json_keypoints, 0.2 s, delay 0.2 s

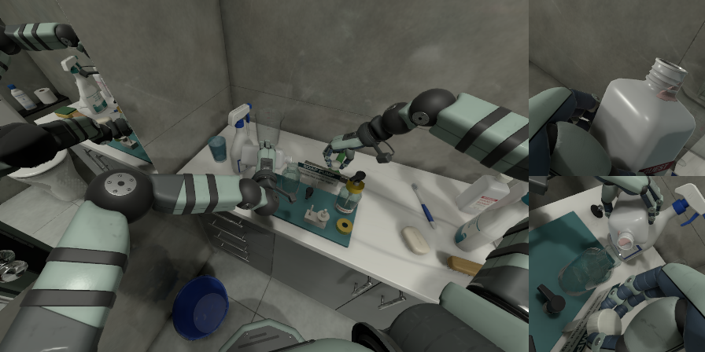R 507 -318 181, 0 -1 -100, 64 77 -1, 22, tips 13 21 104, 20 54 105, 5 56 105, -9 36 47. L 598 -125 163, 80 -6 -60, -57 25 -78, 59, tips 14 -4 104, 17 -76 105, 3 -75 105, -11 -75 102. Base. Head -12 48. Camera 132 -19 606, 65 -14 -75, -21 -98 0
{"right": {"points": [507.2, -316.6, 300.6, 493.7, -334.6, 180.8, 520.5, -302.0, 180.4], "thumb": [12.9, 20.5, 104.4], "index": [19.7, 54.1, 105.3], "middle": [4.9, 56.5, 105.0], "ring": [-9.1, 36.2, 46.9]}, "left": {"points": [503.0, -118.3, 235.2, 576.0, -115.2, 132.1, 621.0, -135.1, 193.4], "thumb": [14.0, -4.4, 104.3], "index": [17.3, -75.6, 105.2], "middle": [3.1, -75.4, 105.2], "ring": [-10.5, -74.9, 102.3]}, "base": [0.0, 0.0, 0.000], "head": [-0.208, 0.839]}

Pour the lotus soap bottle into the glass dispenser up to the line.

{"right": {"points": [507.1, -316.8, 300.6, 498.4, -328.9, 180.7, 515.6, -308.0, 180.4], "thumb": [13.3, 38.5, 99.5], "index": [19.5, 47.3, 103.5], "middle": [4.8, 46.6, 101.2], "ring": [-8.6, 35.7, 47.2]}, "left": {"points": [499.3, -125.4, 237.7, 580.2, -117.0, 143.9, 614.8, -136.8, 193.7], "thumb": [14.5, -33.6, 99.5], "index": [17.1, -60.1, 104.4], "middle": [3.3, -65.9, 104.1], "ring": [-10.2, -71.1, 102.2]}}
